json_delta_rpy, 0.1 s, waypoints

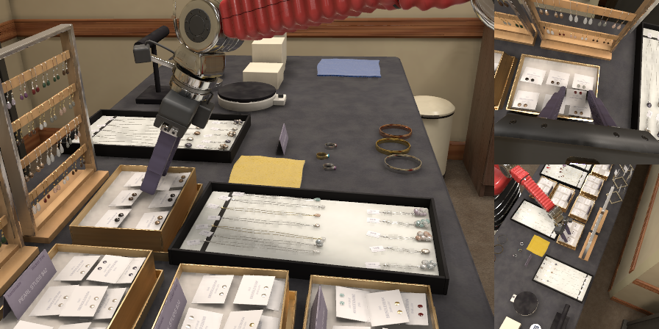R 290 843 816, -1 42 -91, 100 3 0, 56. Camera -457 549 1210, 89 16 -43, 17 -99 -3

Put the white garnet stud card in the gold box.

{"arm": {"position": {"x": 0.0, "y": 0.1, "z": 0.9}, "rotation": {"roll": 0.0, "pitch": -0.1, "yaw": -0.5}, "grip": 0.46}}
